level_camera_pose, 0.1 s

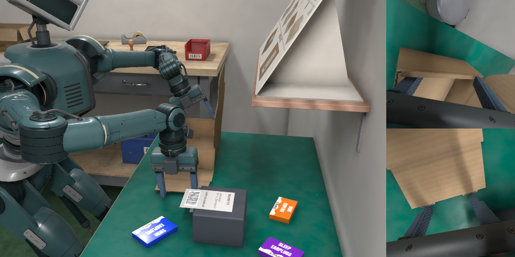R -41 551 870, 8 100 -2, 98 -9 -19, 73. L 20 508 1235, 47 88 -9, 88 -47 3, 92. Base. Camera 568, 0 39 92, 100 1 0
R490638467508600498598491481073 L505627559547588491588453503092 B500500500

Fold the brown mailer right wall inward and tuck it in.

R490637469511599499597489479073 L505632559540591491592460503090
